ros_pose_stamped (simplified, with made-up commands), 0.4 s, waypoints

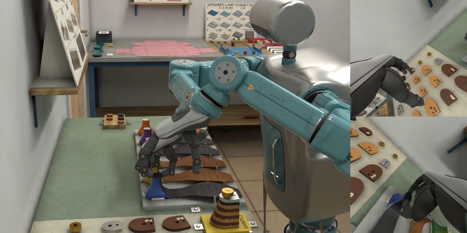R 513 137 67, 0 0 -100, 100 -4 0, 10, tips 17 29 107, 18 63 108, 7 45 63. L 499 379 207, 0 0 -100, -100 -1 0, 80, tips 15 1 125, 24 -94 125, 7 -94 125. Base. Camera 597 1209 602, -12 -94 -32, -99 12 2
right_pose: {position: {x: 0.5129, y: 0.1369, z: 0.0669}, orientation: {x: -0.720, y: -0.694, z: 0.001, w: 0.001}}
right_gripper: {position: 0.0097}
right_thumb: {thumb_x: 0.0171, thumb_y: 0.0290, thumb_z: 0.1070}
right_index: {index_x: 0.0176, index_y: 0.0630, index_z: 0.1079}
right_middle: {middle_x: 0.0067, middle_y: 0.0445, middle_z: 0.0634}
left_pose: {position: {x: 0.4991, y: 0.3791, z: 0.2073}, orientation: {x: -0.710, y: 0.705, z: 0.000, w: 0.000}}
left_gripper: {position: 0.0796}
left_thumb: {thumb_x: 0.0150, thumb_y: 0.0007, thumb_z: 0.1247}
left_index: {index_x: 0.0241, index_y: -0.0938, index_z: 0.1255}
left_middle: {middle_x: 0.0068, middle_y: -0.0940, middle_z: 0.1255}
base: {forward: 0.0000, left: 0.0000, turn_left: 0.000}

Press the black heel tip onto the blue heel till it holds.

right_pose: {position: {x: 0.5149, y: 0.1367, z: 0.0649}, orientation: {x: -0.720, y: -0.694, z: -0.001, w: -0.002}}
right_gripper: {position: 0.0129}
right_thumb: {thumb_x: 0.0170, thumb_y: 0.0262, thumb_z: 0.1071}
right_index: {index_x: 0.0177, index_y: 0.0644, index_z: 0.1080}
right_middle: {middle_x: 0.0067, middle_y: 0.0445, middle_z: 0.0633}
left_pose: {position: {x: 0.4987, y: 0.3786, z: 0.2070}, orientation: {x: -0.708, y: 0.706, z: 0.001, w: -0.002}}
left_gripper: {position: 0.0792}
left_thumb: {thumb_x: 0.0149, thumb_y: 0.0007, thumb_z: 0.1246}
left_index: {index_x: 0.0240, index_y: -0.0935, index_z: 0.1255}
left_middle: {middle_x: 0.0068, middle_y: -0.0942, middle_z: 0.1255}
base: {forward: 0.0000, left: -0.0004, turn_left: 0.000}
